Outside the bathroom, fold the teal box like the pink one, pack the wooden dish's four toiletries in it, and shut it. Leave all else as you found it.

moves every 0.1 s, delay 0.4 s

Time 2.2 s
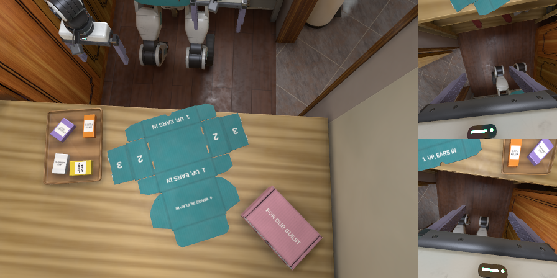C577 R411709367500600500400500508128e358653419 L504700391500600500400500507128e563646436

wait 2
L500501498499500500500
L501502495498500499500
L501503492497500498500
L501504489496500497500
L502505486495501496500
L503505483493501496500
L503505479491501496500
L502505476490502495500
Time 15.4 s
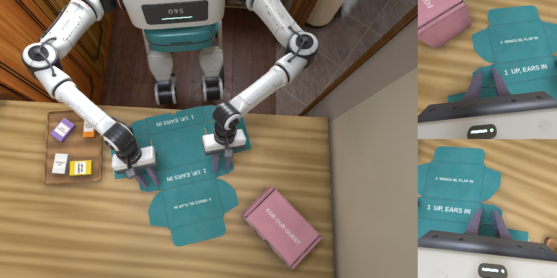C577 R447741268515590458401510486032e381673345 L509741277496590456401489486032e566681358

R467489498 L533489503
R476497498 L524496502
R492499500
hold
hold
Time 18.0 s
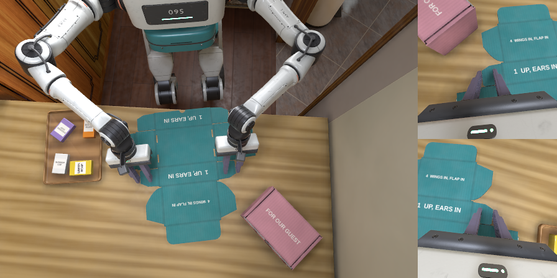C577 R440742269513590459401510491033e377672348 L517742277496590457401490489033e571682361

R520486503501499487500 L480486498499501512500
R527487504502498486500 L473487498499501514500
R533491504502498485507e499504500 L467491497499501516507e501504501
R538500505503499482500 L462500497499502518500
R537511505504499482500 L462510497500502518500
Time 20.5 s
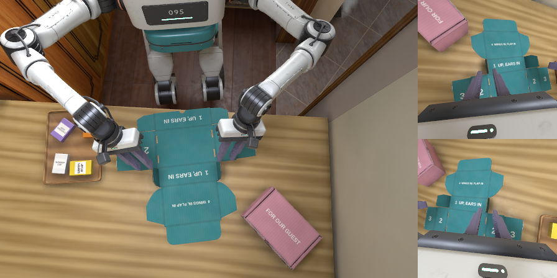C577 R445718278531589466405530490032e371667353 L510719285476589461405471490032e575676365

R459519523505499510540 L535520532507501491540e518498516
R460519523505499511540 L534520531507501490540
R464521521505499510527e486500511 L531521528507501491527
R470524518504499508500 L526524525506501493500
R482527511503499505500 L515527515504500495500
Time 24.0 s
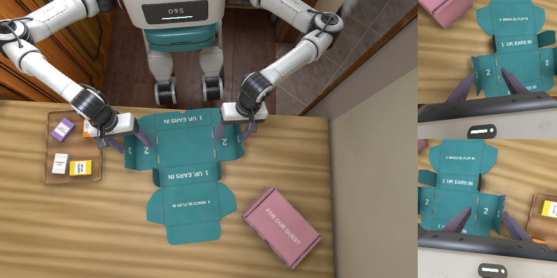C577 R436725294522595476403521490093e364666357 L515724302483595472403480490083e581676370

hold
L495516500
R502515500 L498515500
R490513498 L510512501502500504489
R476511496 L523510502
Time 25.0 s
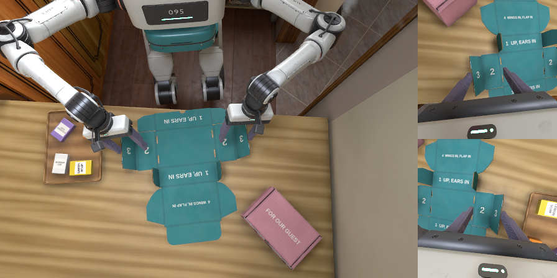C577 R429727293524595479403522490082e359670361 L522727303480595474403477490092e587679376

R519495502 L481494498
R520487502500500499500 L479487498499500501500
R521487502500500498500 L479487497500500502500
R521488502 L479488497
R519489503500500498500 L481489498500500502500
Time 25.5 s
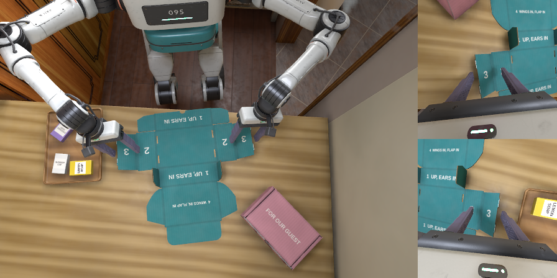C577 R427734293527594479404525490082e358672361 L525734303479594474404475489082e588681376

R512493502 L488494499
hold
L499500500
hold
R500501500500500500460 L500500500500500500460
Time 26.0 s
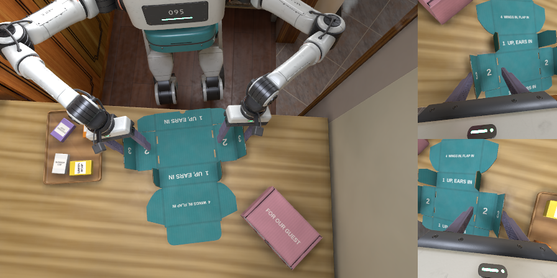C577 R436728294529593479404527490082e362669358 L516728302477594474404473489083e584678372

R495503499500500500460 L506502500500500499460
R489504498500500501460 L512504501500500499460
R485505498 L514505501500500499460
R486505498500500502460 L514505501500500499460
R486505498500500502460 L514505501500500499471
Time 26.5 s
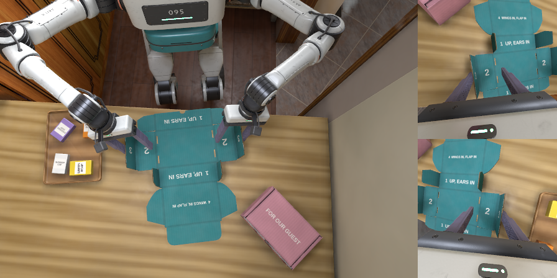C577 R437727294529593479404527490082e362669358 L516727302477594474404473490068e584678372

R488504498500500501477 L513504501500500499500
R494502499 L507502501
R501500500500500500500 L500501500500500500500
R504496501500500502500 L497496500500500497500
R506490501499500505500 L495491499501500494500
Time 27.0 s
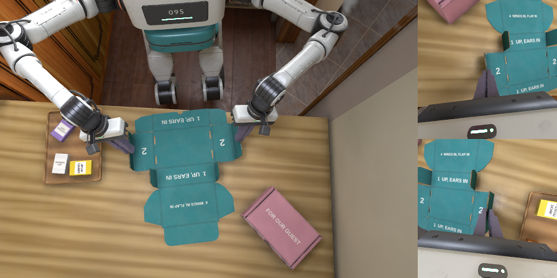C577 R429729293526594479403524490005e359670360 L523729303479594474404476489002e587680375

R509486501499500508500 L491486499501500493500
R512484501499500509500e521480492 L489484499501500492500
R516482502499500509500 L485482498501500490500
R519480502499500509500 L481481498501500490500e471478483
R523481502499500506500 L477482497501500494500e472480486
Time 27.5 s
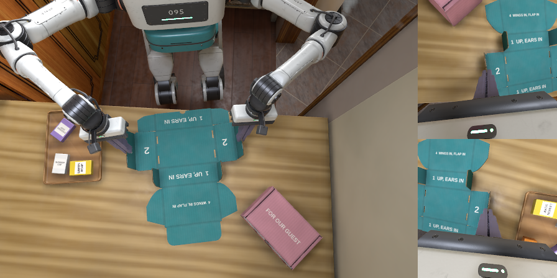C577 R429727293519596478402517490002e360669359 L523727303486596474402483489002e585678374

R526483502500500502500 L475484497500500498500
R529487503500500499500 L472488497
R531492503 L469492496
R532498503 L468498496
R530503503 L471503496
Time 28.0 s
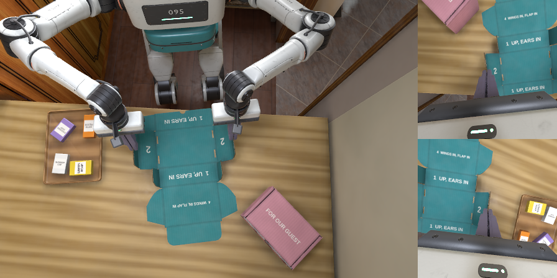C577 R437717294501597476401499490002e375658354 L515717302504597476401501489002e571667365

R520507502500500498500 L481506497
R507508500 L494506499
R491508498500500497500 L510506501500500503500
R479508497501500494500 L521507502499500506500
R474511496501500491500 L525509502499500508500
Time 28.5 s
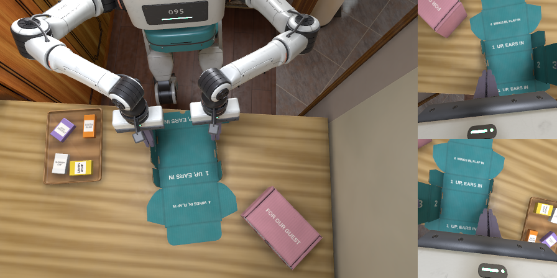C577 R452712295502597476401499490002e386654351 L501712301503597476401501489002e559663360

R475513497502500490500e464514511 L524512502499500510500
R477516497502500489500 L522514502499500512500
R479517497502500488500 L522516502500500513500
R481519497503500487500 L520518502500500513500
R484519498503500487500 L517519501500500512500
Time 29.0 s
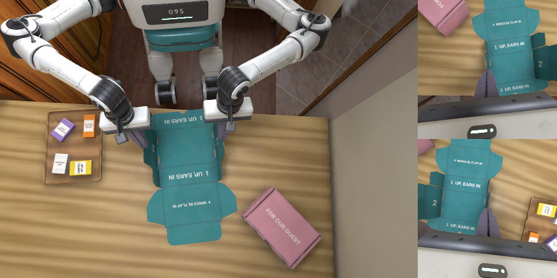C577 R444712295512596477401510489002e377658353 L508713301493596474401490489002e568666363

R492514499502500491500 L509514501500500508500
L501508500
hold
hold
R504505500501500499540 L497504499501501501540
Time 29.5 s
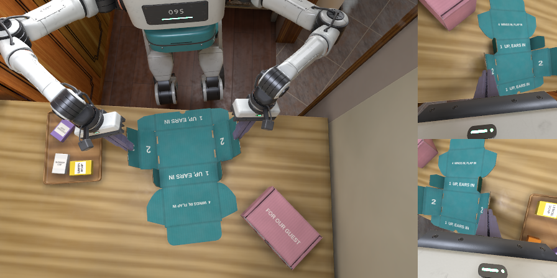C577 R432719293533592478406531490002e358669361 L520719303473592472406469490002e587678376

R504505500501500499540 L497504499501501501540
R504505500501500499540 L497505499501500502540
R501503499501500499540 L498504500501500502540
R500499500500500499534 L500501500501500501540
L500499500500500500540
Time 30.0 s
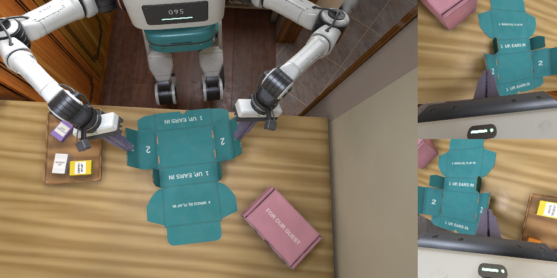C577 R432719293533592479406531490014e359669361 L520719303472592472406469490002e587678376

L500500500500500500528
hold
hold
hold
R498501512501500502500 L499501511501500498500
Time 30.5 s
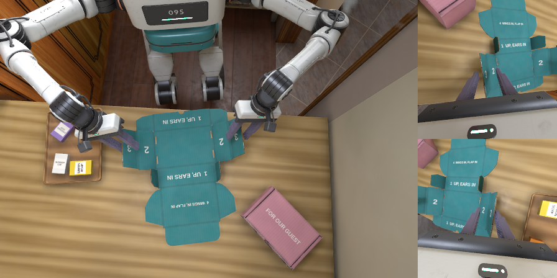C577 R433720293534592479406532490045e359669361 L520720302471592472406468490063e587678375

R495503532501500505500 L497503531502501495500
R493504546501499507500 L496503545503501493500e509493513
R492504551502499507500e486494518 L497504549503500493500e509492514
R496510545502500508500 L496510544504500493500
R504519535502499509500 L495519536504501492500
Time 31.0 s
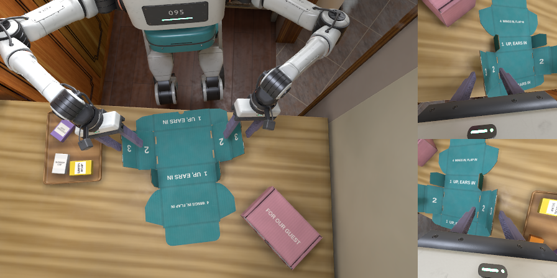C577 R432720300530593480405529490070e356669363 L519721308474593474405471490070e588678377

R512529522503499508500 L494529522504501492500
R517534509502500507500 L493535508504501493500
R515527502501500505500 L494529500503501496500
R508513500501499502500 L497514499
L499503500500500500500
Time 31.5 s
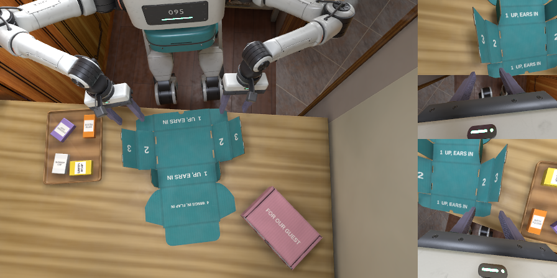C577 R432728320517597483402515490070e354667366 L517729329488597479402485489070e590676380

R500499500500500500500
L500500500
hold
R499503499 L499503499500500500462
R499509497 L498509496
